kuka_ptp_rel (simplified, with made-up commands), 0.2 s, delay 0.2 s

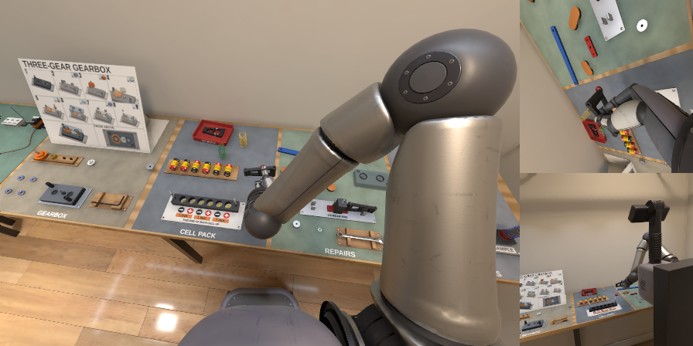R joints 134 4 41 139 44 68 139, 437 -13 163, 99 10 -1, 0 -12 -99, 0, tips 13 31 105, 14 46 106, 5 38 53, -9 36 46. Torso joints 780. Base. Head 0 56. Camera 122 -1 619, 56 0 -83, 0 -100 0

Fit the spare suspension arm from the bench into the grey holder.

PTP_REL {A1 0.00, A2 -0.12, A3 0.01, A4 -0.05, A5 0.12, A6 0.03, A7 -0.10}
SET_base({forward -10.0, left -41.7, turn_left -2.26})
